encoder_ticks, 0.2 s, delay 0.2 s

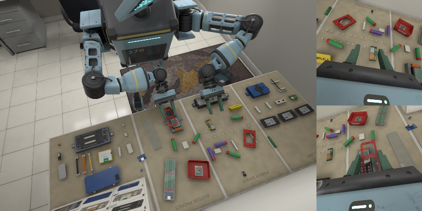R joints 114 7 -103 111 -151 90 104, 517 54 84, 81 9 -58, 12 -99 0, 46. L joints 131 61 -123 130 -157 66 98, 549 294 90, 81 8 -58, 10 -99 0, 50. Torso joints 408. Camera 926 -66 869, -52 8 -85, 20 98 -3
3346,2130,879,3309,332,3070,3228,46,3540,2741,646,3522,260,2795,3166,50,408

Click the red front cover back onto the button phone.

3313,2082,861,3258,305,3065,3241,37,3537,2740,648,3521,258,2797,3167,50,408
